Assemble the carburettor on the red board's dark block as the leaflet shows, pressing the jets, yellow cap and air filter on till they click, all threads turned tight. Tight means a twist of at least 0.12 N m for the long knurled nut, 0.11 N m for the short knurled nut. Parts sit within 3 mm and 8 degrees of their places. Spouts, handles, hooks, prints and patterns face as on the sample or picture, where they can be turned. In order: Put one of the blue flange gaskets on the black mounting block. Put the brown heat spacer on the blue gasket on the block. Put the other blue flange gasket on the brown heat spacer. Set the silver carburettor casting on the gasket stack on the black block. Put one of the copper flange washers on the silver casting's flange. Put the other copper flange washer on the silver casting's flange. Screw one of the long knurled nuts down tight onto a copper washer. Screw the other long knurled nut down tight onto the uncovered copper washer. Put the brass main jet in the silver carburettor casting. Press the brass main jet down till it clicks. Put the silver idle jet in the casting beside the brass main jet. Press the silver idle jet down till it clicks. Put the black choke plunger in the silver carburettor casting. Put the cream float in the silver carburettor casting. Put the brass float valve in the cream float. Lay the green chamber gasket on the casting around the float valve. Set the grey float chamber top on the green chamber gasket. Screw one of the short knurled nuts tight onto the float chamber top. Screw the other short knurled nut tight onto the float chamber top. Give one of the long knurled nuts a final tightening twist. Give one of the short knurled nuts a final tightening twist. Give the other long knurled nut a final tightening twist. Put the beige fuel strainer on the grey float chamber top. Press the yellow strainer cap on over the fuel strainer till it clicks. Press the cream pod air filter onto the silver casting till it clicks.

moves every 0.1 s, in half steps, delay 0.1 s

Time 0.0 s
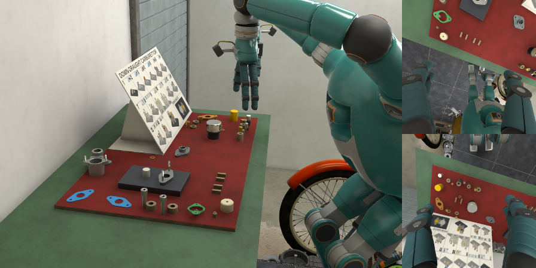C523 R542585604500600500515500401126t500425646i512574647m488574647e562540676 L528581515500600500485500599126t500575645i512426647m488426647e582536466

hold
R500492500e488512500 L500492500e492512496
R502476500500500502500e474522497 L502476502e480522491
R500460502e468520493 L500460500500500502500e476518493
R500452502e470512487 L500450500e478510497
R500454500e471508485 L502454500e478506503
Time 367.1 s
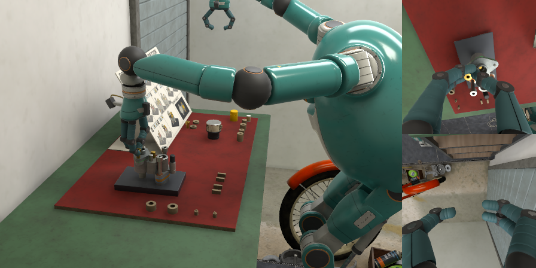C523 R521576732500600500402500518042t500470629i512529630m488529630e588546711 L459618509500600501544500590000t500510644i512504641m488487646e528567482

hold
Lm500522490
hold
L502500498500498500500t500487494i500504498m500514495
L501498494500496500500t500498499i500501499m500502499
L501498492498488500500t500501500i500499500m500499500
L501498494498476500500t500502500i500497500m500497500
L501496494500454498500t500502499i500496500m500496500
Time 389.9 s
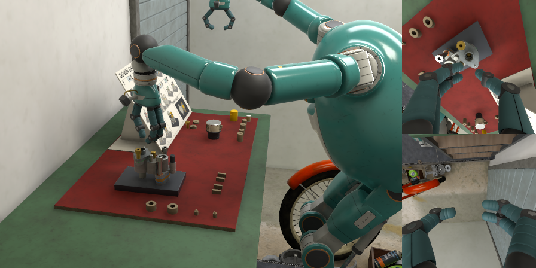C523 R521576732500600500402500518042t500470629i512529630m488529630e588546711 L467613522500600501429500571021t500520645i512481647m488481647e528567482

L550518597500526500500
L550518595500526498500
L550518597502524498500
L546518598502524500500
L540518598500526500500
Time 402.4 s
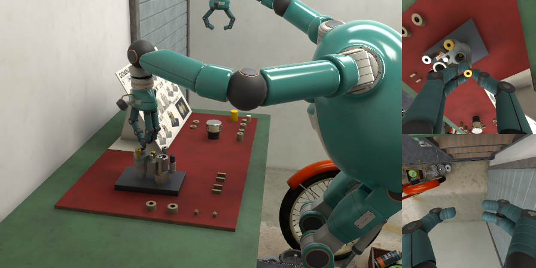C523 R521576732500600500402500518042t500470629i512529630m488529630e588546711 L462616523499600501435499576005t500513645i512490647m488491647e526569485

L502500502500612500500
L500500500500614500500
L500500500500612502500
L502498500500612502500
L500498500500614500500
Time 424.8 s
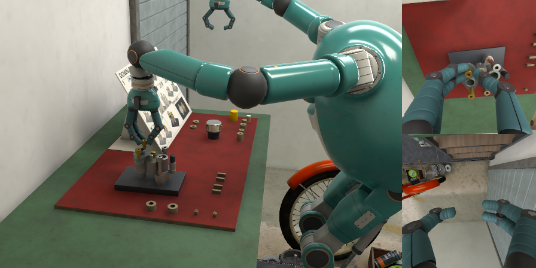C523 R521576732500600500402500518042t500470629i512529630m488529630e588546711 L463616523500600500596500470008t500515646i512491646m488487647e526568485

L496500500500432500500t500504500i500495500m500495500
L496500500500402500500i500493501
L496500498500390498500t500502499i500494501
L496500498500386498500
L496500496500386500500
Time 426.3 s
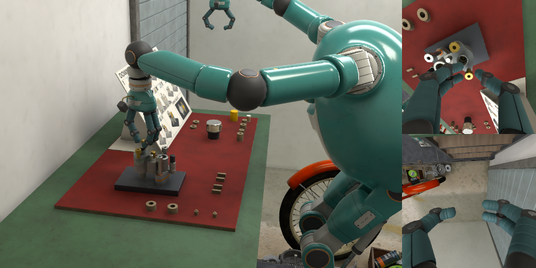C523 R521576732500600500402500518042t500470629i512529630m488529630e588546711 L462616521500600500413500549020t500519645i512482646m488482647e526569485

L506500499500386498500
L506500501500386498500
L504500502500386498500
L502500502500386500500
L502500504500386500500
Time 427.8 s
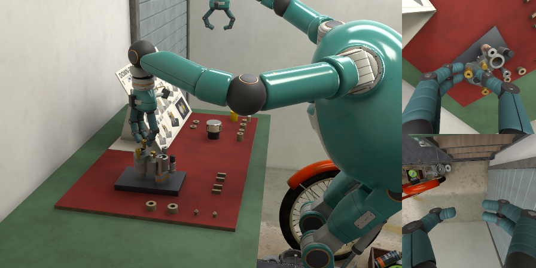C523 R521576732500600500402500518042t500470629i512529630m488529630e588546711 L464616522500600500562500422020t500519645i512482646m488482647e526572485

hold
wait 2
L500500500500512500500t500496500i500504500m500505500
L500500498500528500500
L502500498500564500500t500496500i500504500m500505500
L502500496500596500500i500501500m500501500
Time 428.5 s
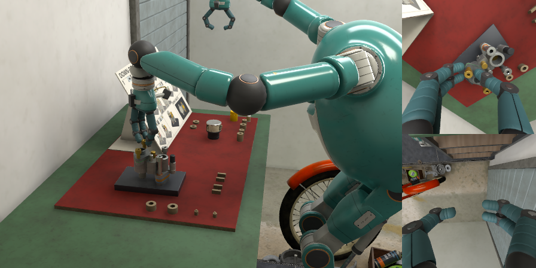C523 R521576732500600500402500518042t500470629i512529630m488529630e588546711 L463616522500600500554500416015t500517645i512484646m488485647e526572485

L502500496500610502500t500494498i500504499m500505498
L502500496500614502500t500487494i500510496m500511495
L501500494500616500500t500482492i500514495m500514494
L499500494500616500500t500485493
L500498496500616500500m500515495
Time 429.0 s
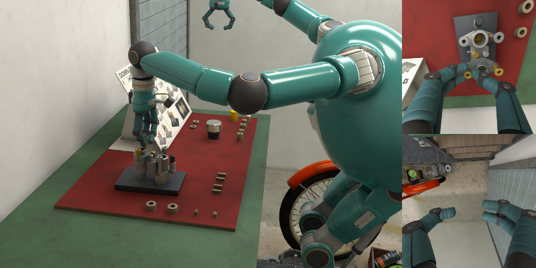C523 R521576732500600500402500518042t500470629i512529630m488529630e588546711 L463617521500600500458500409003t500511644i512493644m488488646e527571484

L500498496498614500500t500488495i500502499m500514495
L498500498498614502500t500490496i500499501m500512496
L498500496500616502500t500491497i500497502m500511496
L498498496500616500500t500493497i500496502m500509497
L498500496498616500500t500494498i500495502m500508498
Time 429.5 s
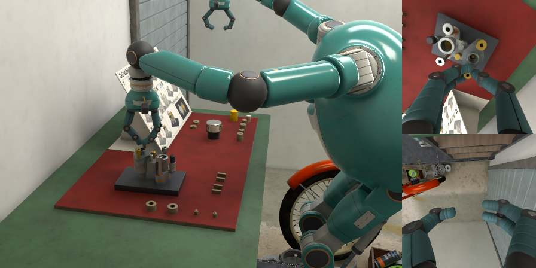C523 R521576732500600500402500518042t500470629i512529630m488529630e588546711 L462617521500600501400500494001t500512644i512498642m488488646e527570485

L498500498498616500500t500496498i500495502m500506498
L498500498500614502500t500497499i500495502m500505498
L498500498500614502500t500497499i500496501m500504498
L498500498498616500500t500497499
L498500500498614500500m500503499
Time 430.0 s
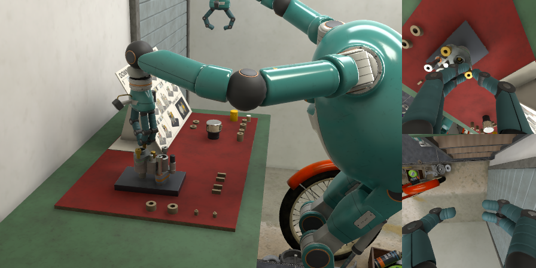C523 R521576732500600500402500518042t500470629i512529630m488529630e588546711 L462616522500600501448499585006t500514645i512492645m488488646e526569486

L498500500500614502500t500495498
L498500500500616502500t500493497i500501500m500504499
L500500500500616500500
L500500500500614500500t500492497
L500500500500614502500t500493497m500504498
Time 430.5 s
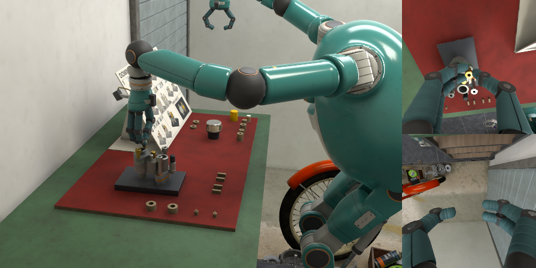C523 R521576732500600500402500518042t500470629i512529630m488529630e588546711 L462616523500600500551500586007t500514645i512491645m488489646e526568486

L502500500500616502500
L502500500500616502500t500494498
L502500498500616502500
L502500498500606502500t500493497
L500500498500568500500
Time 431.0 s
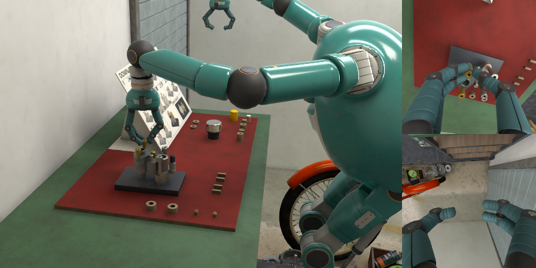C523 R521576732500600500402500518042t500470629i512529630m488529630e588546711 L463617523500600501600500496006t500514645i512491645m488489646e526568485

hold
Li500501499m500505498
hold
Lt500495498m500504499
L498500500500498502500t500498499i500500501m500501499
L498500500500492502500t500501500i500498501m500499500
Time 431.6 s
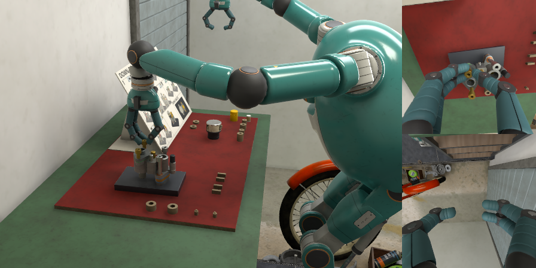C523 R521576732500600500402500518042t500470629i512529630m488529630e588546711 L463617523500600500594500467006t500514645i512493644m488488646e526568485

L498500500500480500500t500502500i500497501m500498500
L496500500500464500500t500503500i500495500m500496500
L496500500500432500500t500503500
L496500498500402498500
L496500498500392498500i500497500m500498500
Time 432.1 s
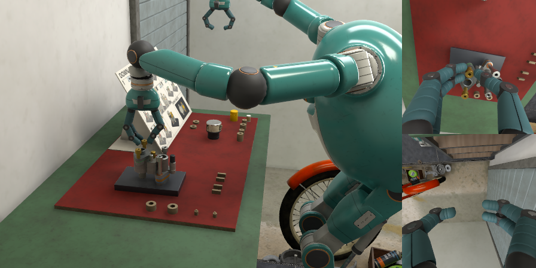C523 R521576732500600500402500518042t500470629i512529630m488529630e588546711 L462617523500600500600500506014t500517645i512488645m488485646e526568485

L496500498500388500500i500496501m500498500
L496500498500388500500
L498500496500388500500i500497501
L498500496500388498500t500501500i500498501
L498500496500388498500
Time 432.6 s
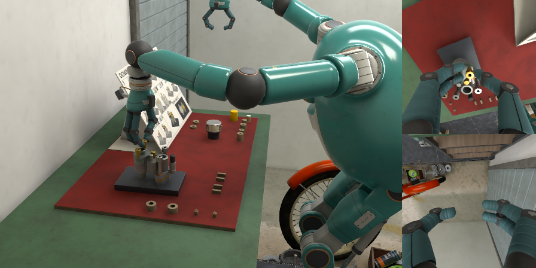C523 R521576732500600500402500518042t500470629i512529630m488529630e588546711 L462617522500600500545500589017t500518645i512484646m488483646e526568486

L500500496500388500500
L502500496500388500500i500499500
L501500494500388500500
L502500496500388498500
L504500496500388498500
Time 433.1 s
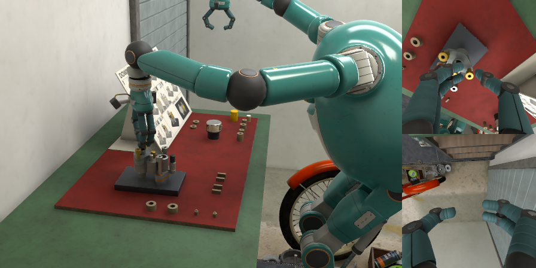C523 R521576732500600500402500518042t500470629i512529630m488529630e588546711 L461616521500600500445500583019t500519645i512482646m488482646e526569486

L504500498500388500500
L504500498500388500500
L504500498500388498500
L506500499500388498500
L506500501500388500500
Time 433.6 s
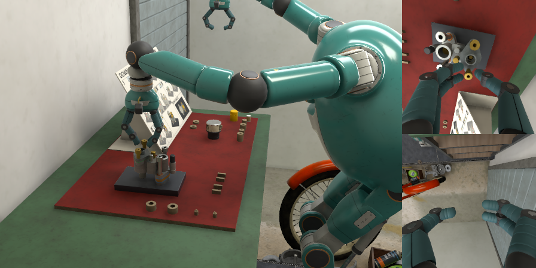C523 R521576732500600500402500518042t500470629i512529630m488529630e588546711 L463616520500600500400500493019t500519645i512482646m488482646e527570485

L504500502500388500500
L502500504500394500500
L502502504500434500500
hold
hold
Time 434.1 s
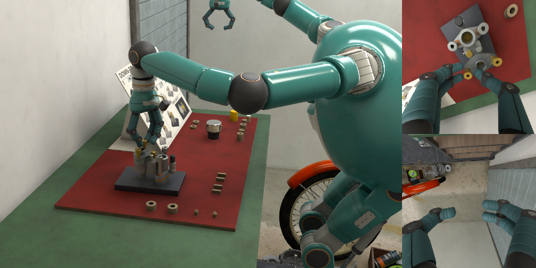C523 R521576732500600500402500518042t500470629i512529630m488529630e588546711 L464617521500600500437499422019t500519645i512482646m488482646e527571484

L500498500500500500500
hold
hold
hold
L498500500500512500500t500496500i500504500m500504500
L498500500500526500500
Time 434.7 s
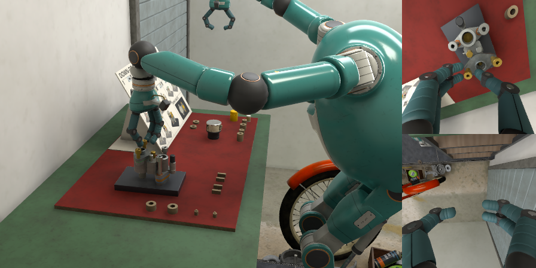C523 R521576732500600500402500518042t500470629i512529630m488529630e588546711 L464617521500600500437499422019t500519645i512482646m488482646e527571484

L496498500500554500500t500496500i500504500m500504500
L496498500500580500500t500499500i500501500m500501500
L496500498500592500500t500494498i500504498m500505498
L496500498500594500500t500486494i500511496m500512496
L496500498500594500500t500480490i500515493m500516493
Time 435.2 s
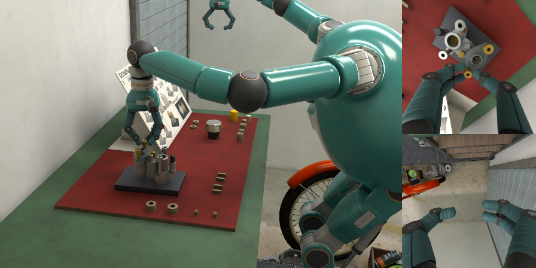C523 R521576732500600500402500518042t500470629i512529630m488529630e588546711 L463616521500600500405500468011t500514645i512486646m488486646e527570485

L496500498500594500500t500485493i500511496m500514494
L498500498500594500500m500515494
L498500496500594502500t500488495
L498500496500594502500t500490496i500499501m500513495
L498500496498588500500t500491496i500498501m500512495
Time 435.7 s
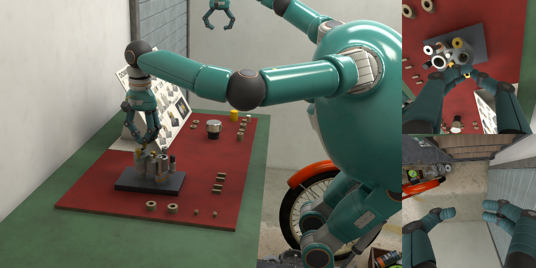C523 R521576732500600500402500518042t500470629i512529630m488529630e588546711 L462616522500600501415500553000t500510643i512499641m488487646e526569486

L498500496498554500500t500492497i500497502m500511496
L497500494500520500500t500493497i500497502m500509497
Lt500494498i500497502
Lt500495498i500497501m500508497
L500500500500500500500t500496498i500497501m500507497
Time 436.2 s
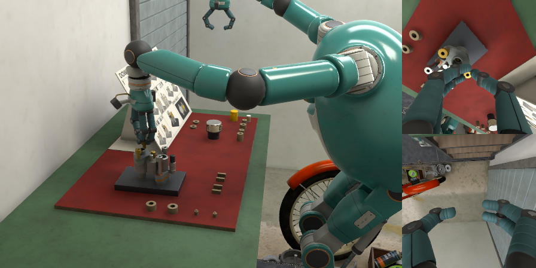C523 R521576732500600500402500518042t500470629i512529630m488529630e588546711 L461616522500600501445499584003t500511644i512496643m488486647e526569486

hold
hold
hold
L500500500500500500500
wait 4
L498500496500496500500t500498499m500504499
L497500494498490500500t500501500m500499500
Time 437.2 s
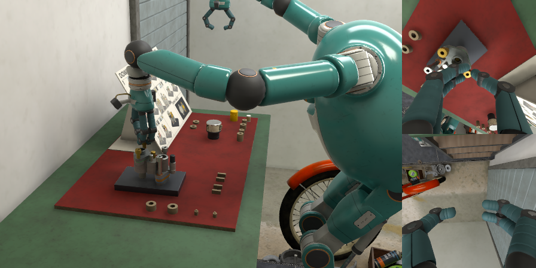C523 R521576732500600500402500518042t500470629i512529630m488529630e588546711 L462616522500600501446499584004t500511644i512493644m488486646e526569486

L499500494498478500500t500502500i500498500m500498500
L499500494498462500500t500502500i500497500m500497500
L502502496500430500500t500503500i500496500m500496500
L504502498500402500500m500497500
L504500500500388500500i500495501m500499500
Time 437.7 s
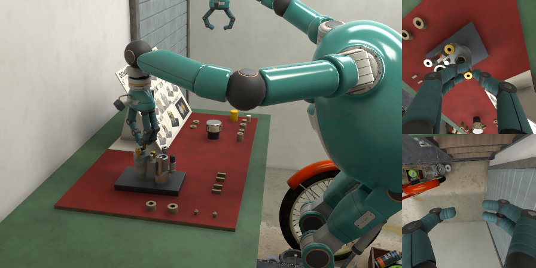C523 R521576732500600500402500518042t500470629i512529630m488529630e588546711 L461616521500600500422500562010t500515644i512491644m488484647e526569486

L504500500500384498500t500502501i500494502
L504500500500382498500t500502501i500494502
L504500502500382498500t500502501
L504500502500384500500t500502500i500497501
L504500504500384500500
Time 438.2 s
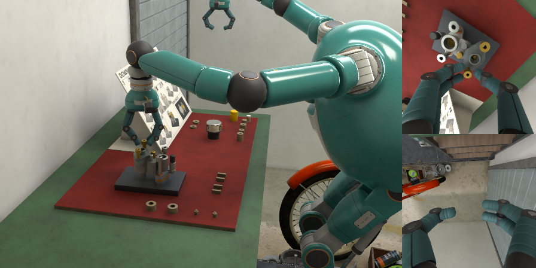C523 R521576732500600500402500518042t500470629i512529630m488529630e588546711 L463616521500600500408500461017t500518645i512484646m488482647e526570485

L502500504500384498500
L502500504500384498500
L500500504500384500500
L500500504500384500500
L500504504500382498500
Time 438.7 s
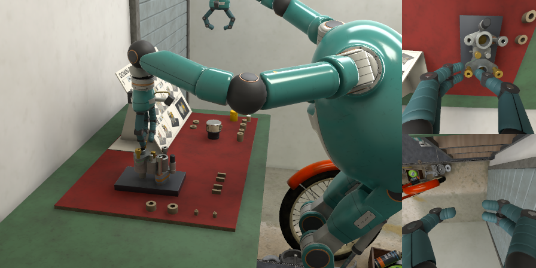C523 R521576732500600500402500518042t500470629i512529630m488529630e588546711 L463616522500600500492500400019t500519645i512483647m488482647e527571485

L498508504500390498500
L498506504500432500500
hold
L500500500500496500500
hold
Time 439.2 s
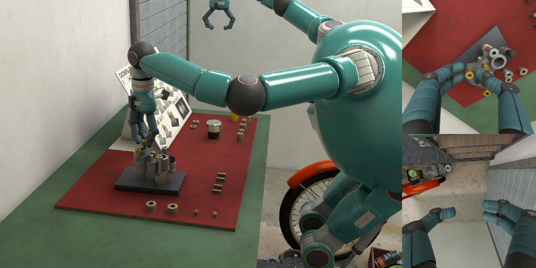C523 R521576732500600500402500518042t500470629i512529630m488529630e588546711 L463617523500600500562500421019t500519645i512483647m488482647e526573486

hold
hold
L502500498t500496500i500505500m500505500
L504500496
Lt500496500i500505500m500505500
Lt500496500i500505500m500505500
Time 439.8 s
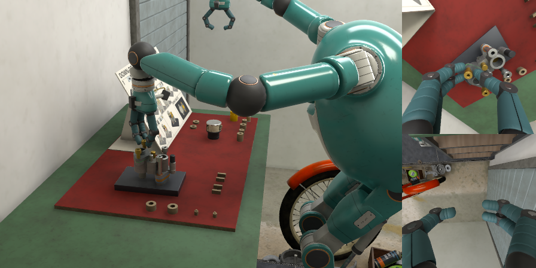C523 R521576732500600500402500518042t500470629i512529630m488529630e588546711 L464617522500600500562500421012t500516645i512486647m488486647e526573486

Lt500496500i500505500m500505500
Lt500496500i500505500m500500499
L500500500500502500500t500501500i500506500m500499499
L500502500500512500500t500499500i500501500m500503499
L500502500500522502500t500490496i500506497m500511497
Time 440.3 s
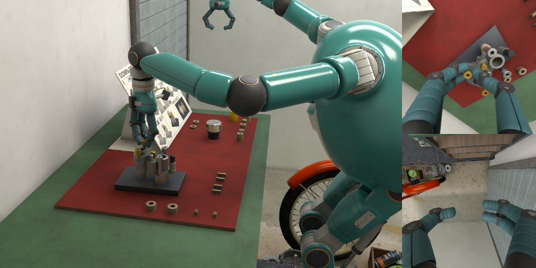C523 R521576732500600500402500518042t500470629i512529630m488529630e588546711 L464617522500600500561500420007t500514646i512493647m488486647e526573485

L502500498500532502500t500481491i500512493m500517494
L502500498500540500500
L502500500500544500500t500483491m500516493
L502498500500546500500t500483491i500505498m500518492
L502498500500546500500t500480490i500506498m500520491
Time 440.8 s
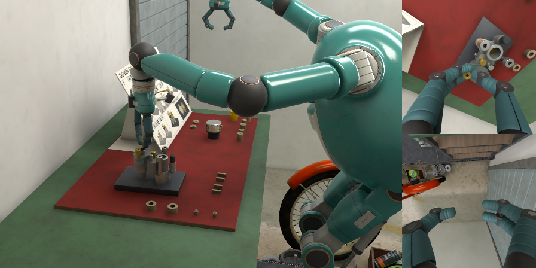C523 R521576732500600500402500518042t500470629i512529630m488529630e588546711 L464618522499600500530500405000t500510644i512499643m488488647e527572485

L502498500500544500500t500478488i500507497m500523489
L502498500500544500500
L502498500500544498500
L502498500500544498500
L504498500500544500500
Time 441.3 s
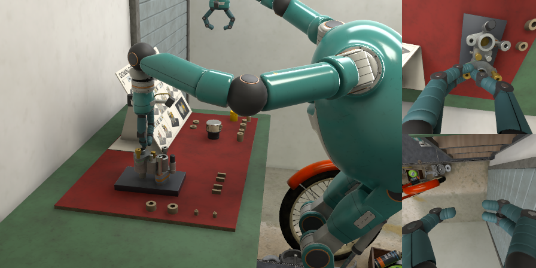C523 R521576732500600500402500518042t500470629i512529630m488529630e588546711 L463618521500600500489500401000t500509644i512500643m488488647e527572484

L504498500500546500500
L504498500500546500500
L504498500500544500500i500504498m500524488
L504498500500544500500
L504498498498544500500
